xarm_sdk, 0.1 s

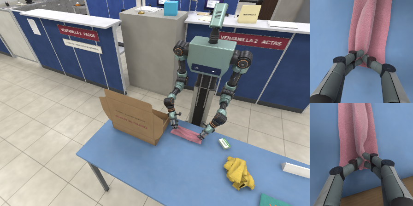R 423 -98 35, 30 46 -83, 95 -8 30, 0, tips 0 -6 145, 12 10 147, -12 11 146. L 436 111 35, 30 -43 -85, -95 -7 -30, 0, tips 0 10 145, 12 -2 147, -12 -4 145. Base. Camera 1291 158 1122, -66 -35 -67, -45 89 -2
right.set_servo_cartesian([423.5, -98.1, 35.3, 160.2, -27.7, 94.5])
right.set_gripper_position(0)
right.move_thumb(0.0, -5.9, 145.2)
right.move_index(11.5, 9.9, 147.2)
right.move_middle(-11.5, 11.4, 145.7)
left.set_servo_cartesian([436.3, 110.8, 35.1, -160.3, -25.3, -94.6])
left.set_gripper_position(0)
left.move_thumb(0.0, 10.1, 145.2)
left.move_index(11.5, -1.8, 146.9)
left.move_middle(-11.5, -3.9, 145.3)
base.move(0.0, 0.0, 0.0)

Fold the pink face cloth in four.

right.set_servo_cartesian([423.3, -98.7, 37.0, 160.1, -27.7, 94.5])
right.move_thumb(0.0, 10.6, 133.7)
right.move_index(11.5, -3.6, 138.7)
right.move_middle(-11.5, 0.4, 139.7)
left.set_servo_cartesian([437.2, 110.8, 36.8, -160.3, -25.4, -94.6])
left.move_thumb(0.0, -6.9, 134.2)
left.move_index(11.5, 9.2, 138.4)
left.move_middle(-11.5, 5.1, 139.3)
base.move(0.0, 0.1, 0.0)
